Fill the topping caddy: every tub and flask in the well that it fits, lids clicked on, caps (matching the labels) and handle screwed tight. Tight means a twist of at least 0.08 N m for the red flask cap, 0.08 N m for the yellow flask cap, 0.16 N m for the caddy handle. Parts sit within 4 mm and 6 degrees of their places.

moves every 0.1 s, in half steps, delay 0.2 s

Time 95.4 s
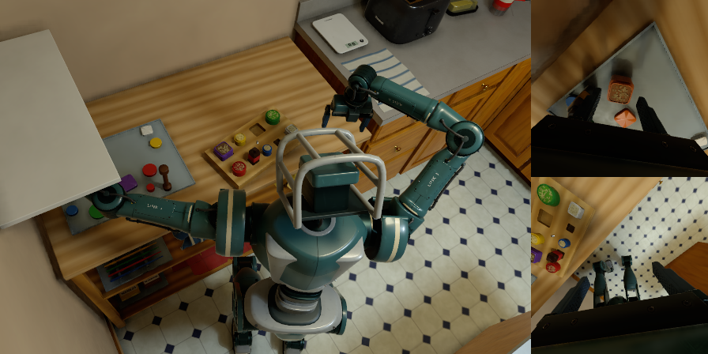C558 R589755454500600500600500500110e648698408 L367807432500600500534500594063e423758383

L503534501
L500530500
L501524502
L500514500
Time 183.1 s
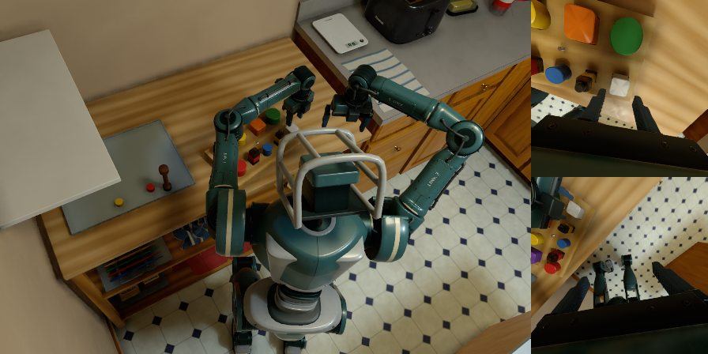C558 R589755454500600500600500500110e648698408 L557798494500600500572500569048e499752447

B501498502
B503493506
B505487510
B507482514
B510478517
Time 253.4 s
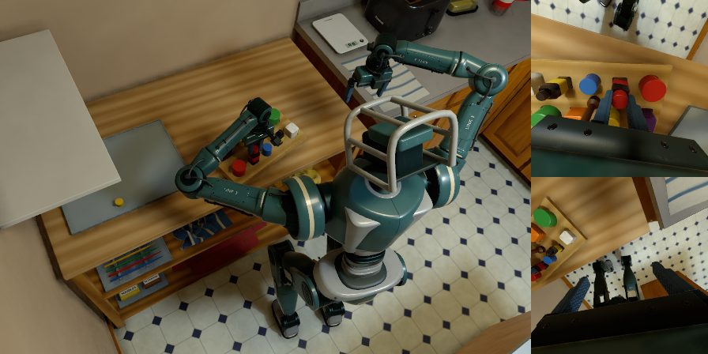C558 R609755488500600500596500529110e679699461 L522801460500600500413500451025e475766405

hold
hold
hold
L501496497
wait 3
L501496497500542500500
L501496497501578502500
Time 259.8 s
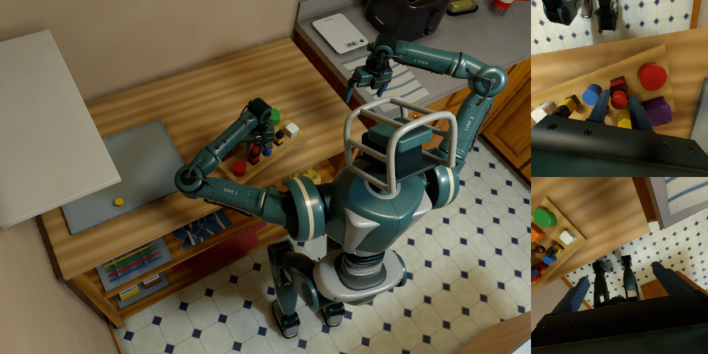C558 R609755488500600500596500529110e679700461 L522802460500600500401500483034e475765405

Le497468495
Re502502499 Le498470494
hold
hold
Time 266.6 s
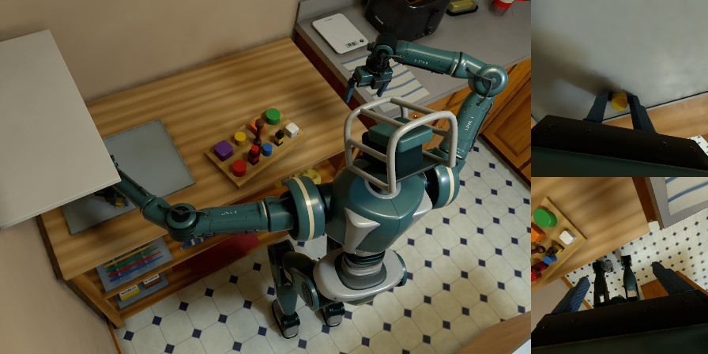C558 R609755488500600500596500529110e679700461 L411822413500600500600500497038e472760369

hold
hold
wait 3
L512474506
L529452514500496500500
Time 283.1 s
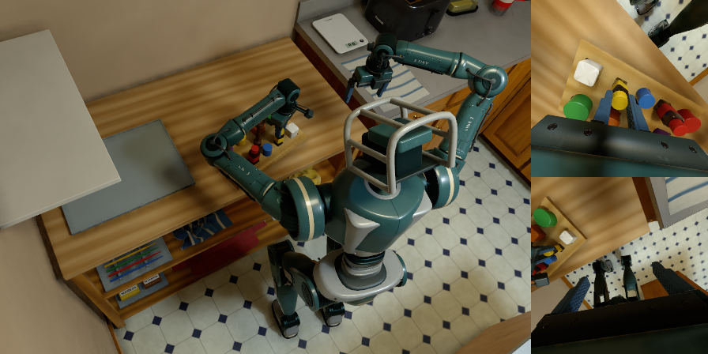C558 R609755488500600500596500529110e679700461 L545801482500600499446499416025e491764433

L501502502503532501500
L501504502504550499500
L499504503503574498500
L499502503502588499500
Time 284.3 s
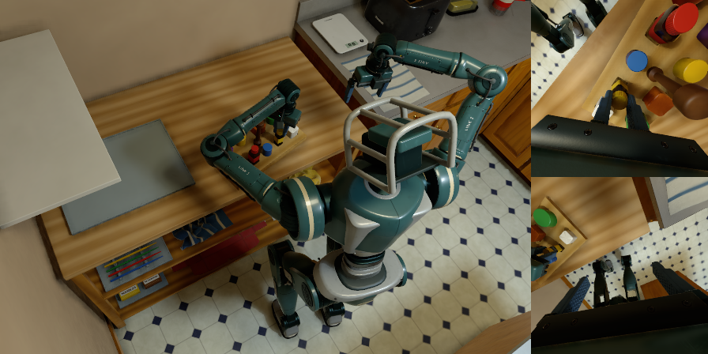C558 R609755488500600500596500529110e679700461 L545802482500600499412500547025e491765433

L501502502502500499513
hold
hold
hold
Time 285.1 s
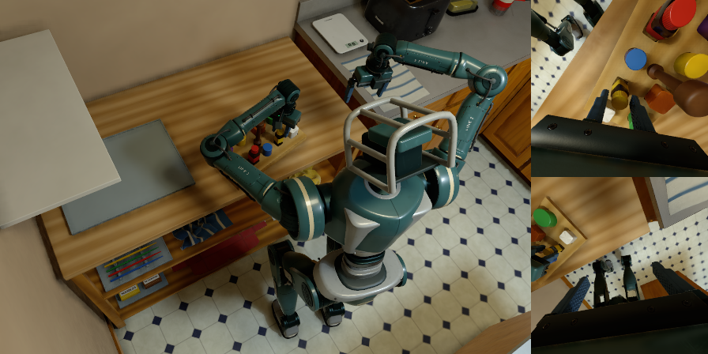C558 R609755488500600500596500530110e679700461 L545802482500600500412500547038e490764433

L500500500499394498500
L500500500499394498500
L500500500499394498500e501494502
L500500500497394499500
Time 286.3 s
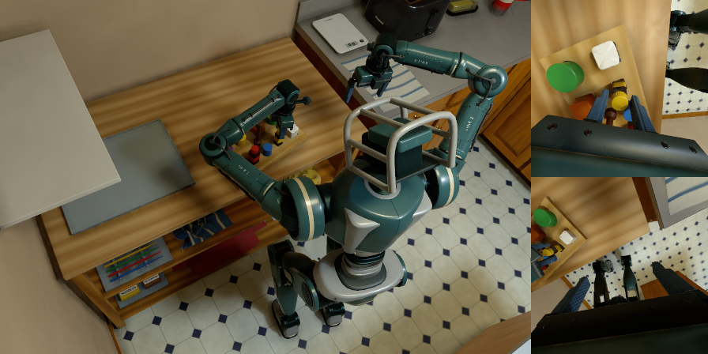C558 R609755488500600500596500529110e679700461 L545802482501600501529500404038e490763432

L500500500499402498462
L500498500500442500500
L500498500
hold
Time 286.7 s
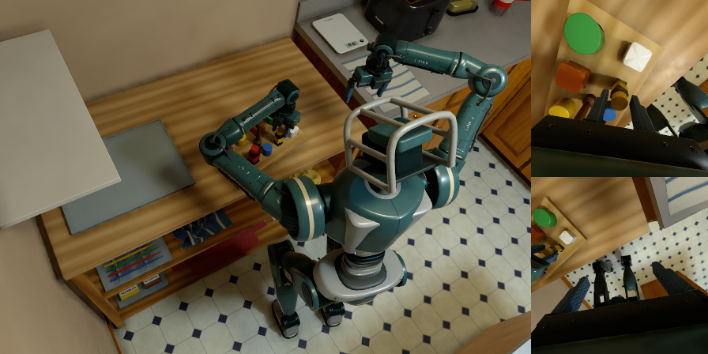C558 R609755488500600500596500529110e679700461 L545802482501600500588500453036e490762432

hold
hold
hold
L500500500500544500500
L500500500500588500500
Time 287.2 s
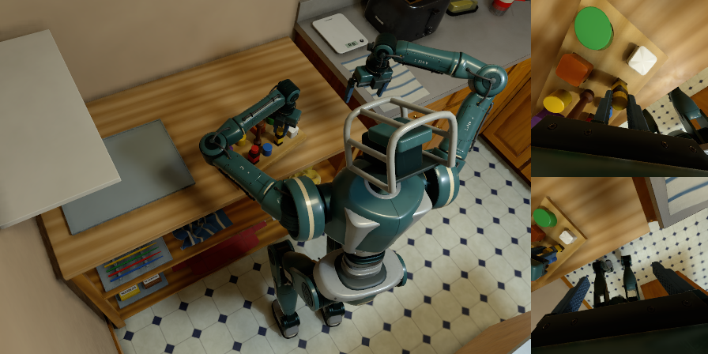C558 R609755488500600500596500529110e679700461 L545802482500600501592500460025e490762432

L500500500500604500500
L500500500501604502500e501492502
L500500500501604502500
L500500500503604501500
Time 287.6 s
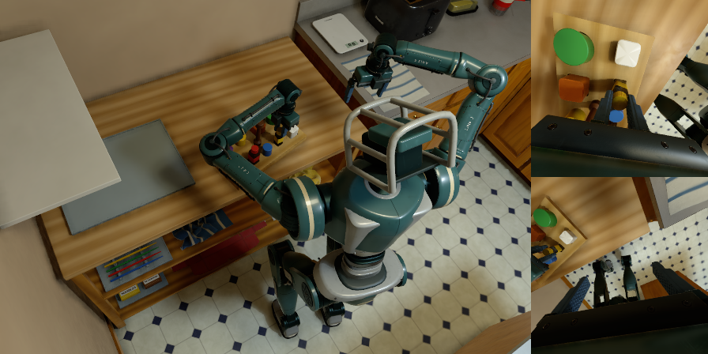C558 R609755488500600500596500529110e679700461 L545802482501600500559500420025e490762432

L498500501503606501500
L498500501504606502500
L498500501504606502500
L499500503503600501500e500496500
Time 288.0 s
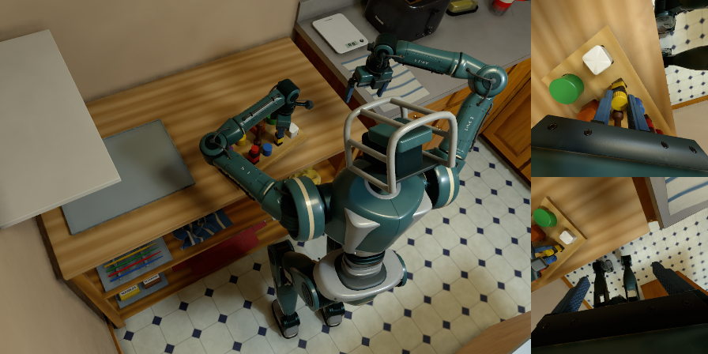C558 R609755488500600500596500529110e679700461 L545802482501600499485499401025e490762433

L499500503503562501500
L499500503503524501500
hold
hold
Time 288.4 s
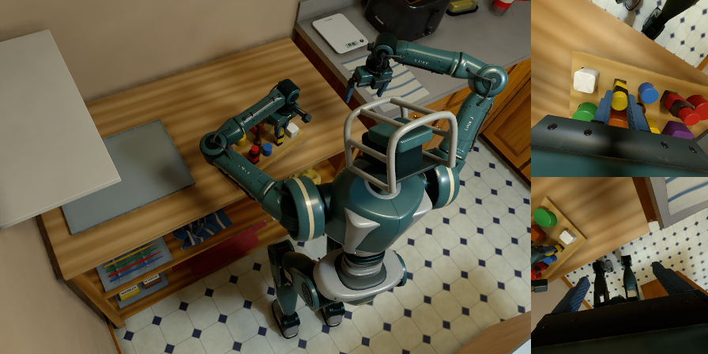C558 R609755488500600500596500530110e679700461 L545802482500600499428500431025e490762433

L499494503502498499500
L499488503502492499500
L499488503502478499500
L501488502502468499500
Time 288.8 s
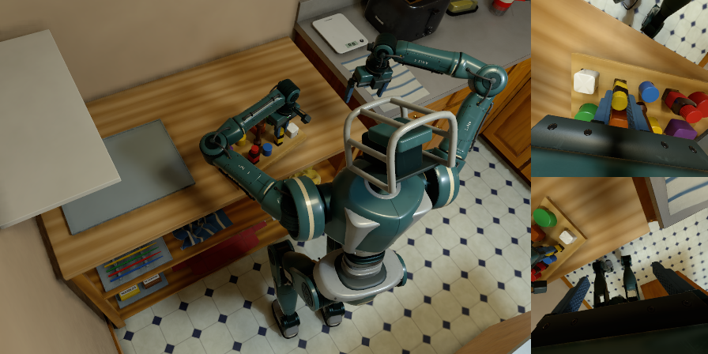C558 R609755488500600500596500529110e679700461 L545802482500600499427500432025e490762433

L500500500500472500500
L500512500500484500500
L500510500500492500500
hold
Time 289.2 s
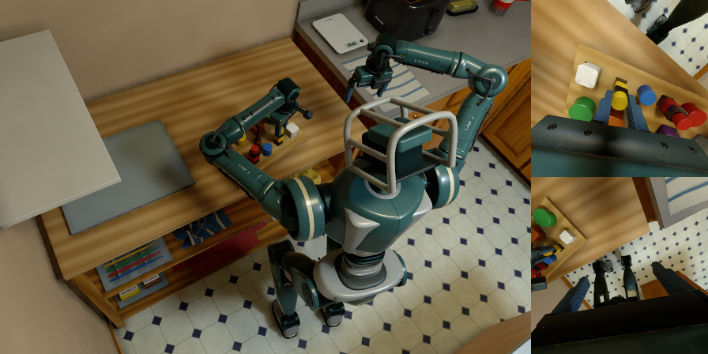C558 R609755488500600500596500529110e679700461 L545800482500600500440500420025e490761433

hold
L500500500500500500510
L500500500500500500509
hold
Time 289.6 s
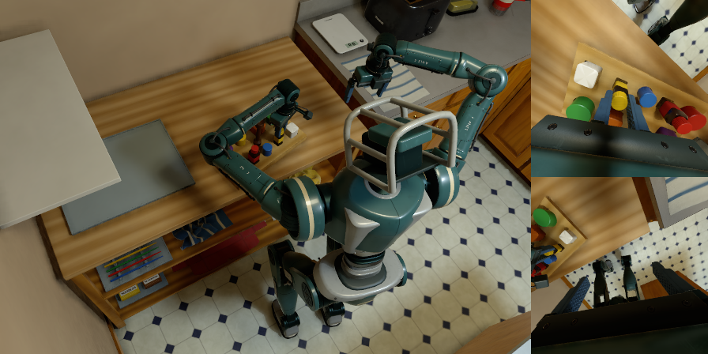C558 R609755488500600500596500529110e679700461 L545802482500600500443500418025e490762432

hold
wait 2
L500472500
Re498500501 L500444500500500500540e501456502
L501426497500500500540e502426499
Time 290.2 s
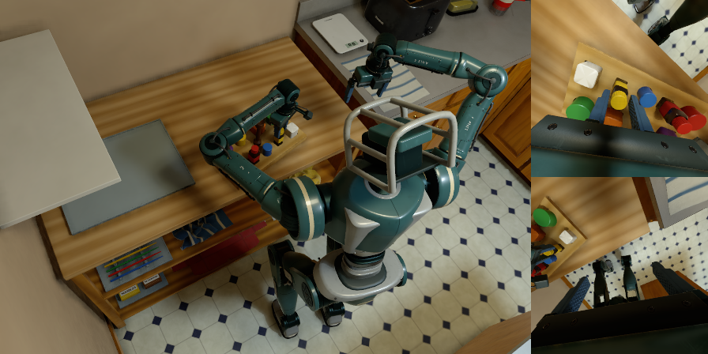C558 R609755488500600500596500529110e679700461 L545801482500600500443500418034e490762432

L503422493500500500540e502432496
L515438473502500499533e502444492
L529462451e495460486
L538484435e498474490
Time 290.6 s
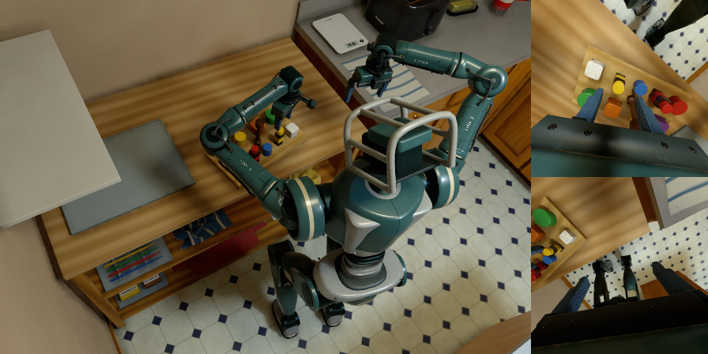C558 R609755488500600500596500529110e679700461 L545785481501600501443501418061e490750432

L543496429
L544500426
L541500430
L535502439
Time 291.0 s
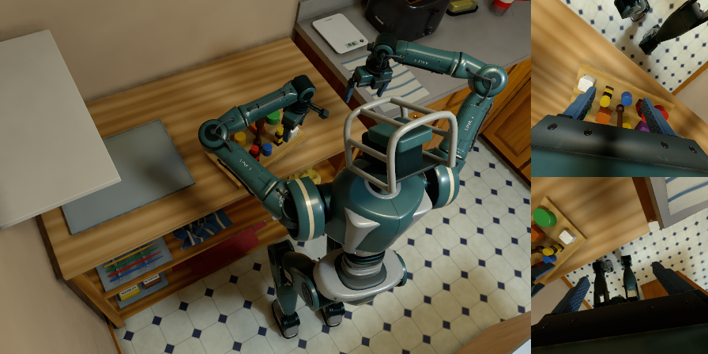C558 R609755488500600500596500529110e679700461 L554782466501600502443502418080e490743430

L527502452
L516500474
L506500491
hold
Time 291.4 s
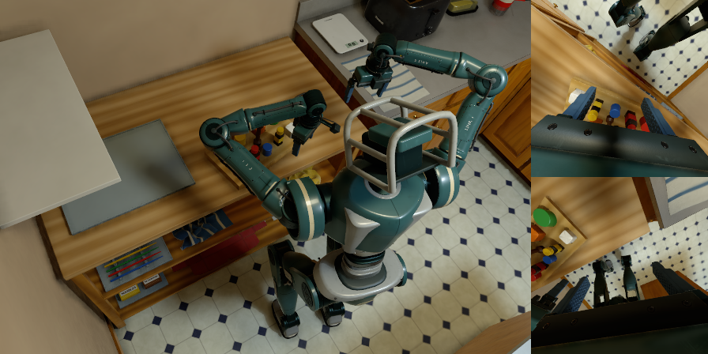C558 R609755488500600500596500529110e679700461 L561782454501600502443502418080e490742430

hold
hold
L501500502498500501500
hold
L500500500
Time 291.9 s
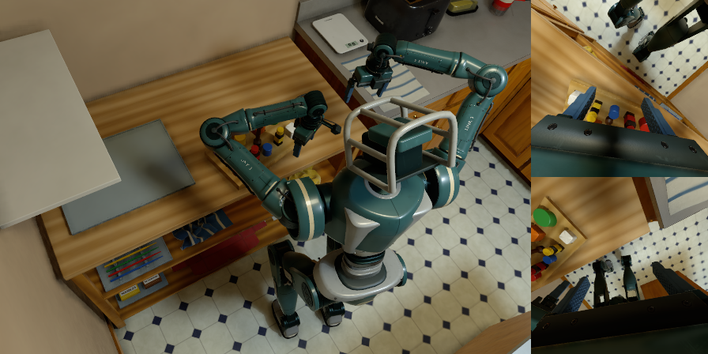C558 R609755488500600500596500529110e679700461 L561782454501600501443502418080e491742431

hold
hold
hold
hold
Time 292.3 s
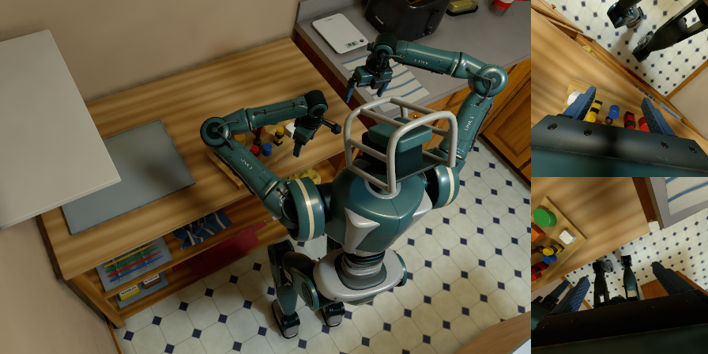C558 R609755488500600500596500529110e679700461 L561782454500600501443501418080e491742431

hold
hold
hold
hold
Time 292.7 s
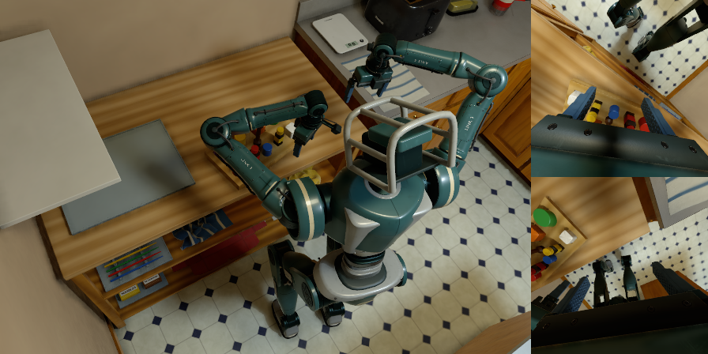C558 R609755488500600500596500529110e679700461 L561782454500600501443501418080e491742431

done
